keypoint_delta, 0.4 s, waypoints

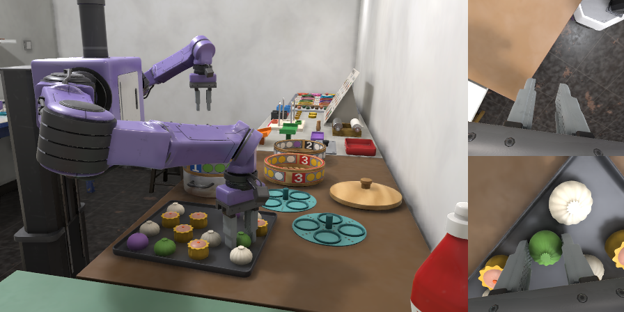R 16 392 751, 0 100 0, -81 0 -58, 41. L -113 210 1434, 0 100 1, -99 0 -16, 29. Base. Camera 1303, 0 27 96, 100 0 0

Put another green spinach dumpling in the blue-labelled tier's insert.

R497440511497500497504500502 L500500500 B500500500
